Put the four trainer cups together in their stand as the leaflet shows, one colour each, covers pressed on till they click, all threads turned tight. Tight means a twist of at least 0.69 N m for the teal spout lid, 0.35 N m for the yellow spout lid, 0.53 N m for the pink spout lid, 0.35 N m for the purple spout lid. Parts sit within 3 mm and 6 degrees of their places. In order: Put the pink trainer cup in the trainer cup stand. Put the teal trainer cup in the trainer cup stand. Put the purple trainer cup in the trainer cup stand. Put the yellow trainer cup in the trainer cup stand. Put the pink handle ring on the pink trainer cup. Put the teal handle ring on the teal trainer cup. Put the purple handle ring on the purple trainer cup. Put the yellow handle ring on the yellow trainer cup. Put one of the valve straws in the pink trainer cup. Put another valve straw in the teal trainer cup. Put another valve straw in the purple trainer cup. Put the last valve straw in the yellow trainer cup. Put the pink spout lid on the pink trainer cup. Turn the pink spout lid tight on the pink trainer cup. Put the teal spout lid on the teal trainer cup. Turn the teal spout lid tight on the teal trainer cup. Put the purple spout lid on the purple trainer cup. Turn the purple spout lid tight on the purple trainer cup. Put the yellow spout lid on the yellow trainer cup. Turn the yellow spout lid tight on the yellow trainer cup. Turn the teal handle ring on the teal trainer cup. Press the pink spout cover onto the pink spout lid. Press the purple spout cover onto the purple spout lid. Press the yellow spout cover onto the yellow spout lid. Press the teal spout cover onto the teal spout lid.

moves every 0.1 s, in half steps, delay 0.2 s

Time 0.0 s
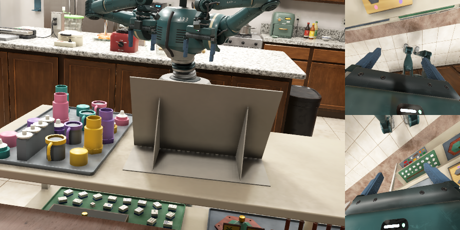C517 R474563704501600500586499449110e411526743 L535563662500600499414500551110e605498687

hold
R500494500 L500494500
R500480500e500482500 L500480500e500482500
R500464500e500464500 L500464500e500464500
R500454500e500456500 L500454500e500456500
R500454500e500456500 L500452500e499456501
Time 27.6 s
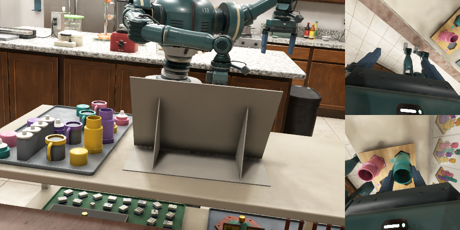C517 R549593582500600500493500400044e478534607 L610548643500600499404500471110e639483712

R500510500
R500510500
R500510500
R500510500
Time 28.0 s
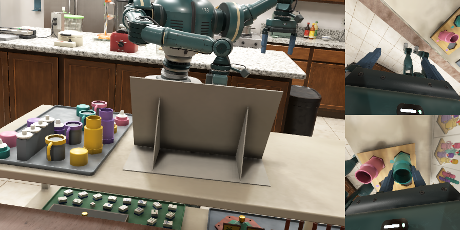C517 R549595582500600500493500400044e478535607 L610548643500600499404500471110e639483712

R500510500
R501510501
R501510501
R500508500
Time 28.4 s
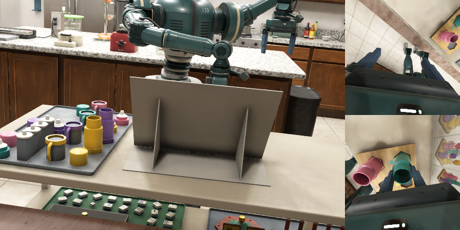C517 R549597582500600500493500400044e478536607 L610548643500600499404500471110e639483712

R500508500
R500510500500500500514
hold
hold
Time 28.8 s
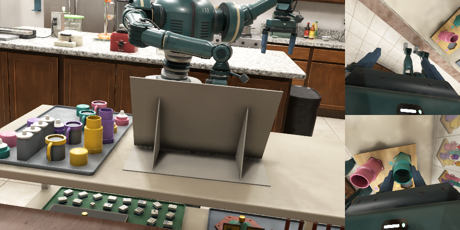C517 R549599582500600500493500400044e478537608 L610548643500600499404500472110e639483712

hold
hold
hold
R500474500
R499446499
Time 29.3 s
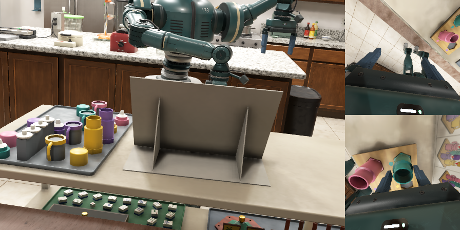C517 R549600582500600500493500400058e478537608 L610548643500600499404500472110e639483712

R491426497
R479422496
R453438489501496501500
R426462482501492501503
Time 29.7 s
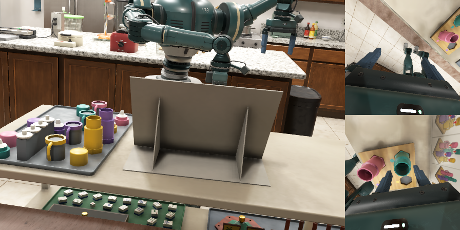C517 R548587582500600500493500400058e475530607 L611548644500600499404500471110e639483712

R410486478500488500500
R403500477500486500500
R402508476501484501500
R403508477501484501500
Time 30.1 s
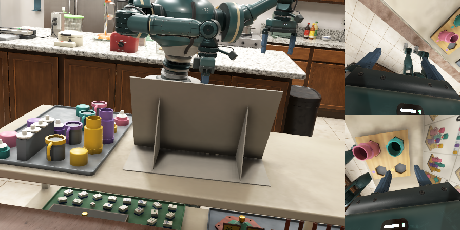C517 R531580578500600499500499400061e458528606 L610548643500600499404500472110e639483712

R403508477501484501500
R403508477501484501503
R402508476500484500500
R403508474500484500504
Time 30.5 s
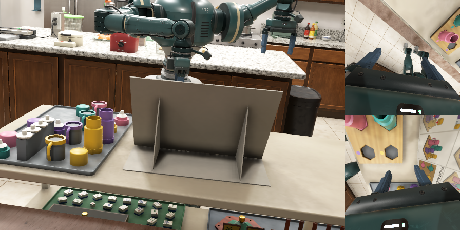C517 R509582572500600500513500401061e441529610 L610548643500600499404500471110e639483712

R403508474501484501500
R403508477501484501500
R403508477500484500500
R402508476500486500500
